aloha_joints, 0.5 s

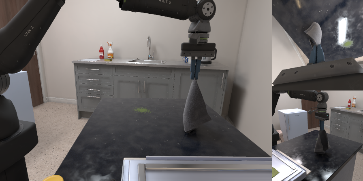R joints -26 49 47 0 83 113, 643 302 221, 0 0 -100, -100 -5 0, 2. Camera 578 -343 329, -23 94 -27, 97 24 2
[-0.452, 0.856, 0.826, 0.000, 1.455, 1.976, 0.02]

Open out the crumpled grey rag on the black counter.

[-0.525, 0.693, 1.332, -0.051, 1.025, 2.073, 0.00]
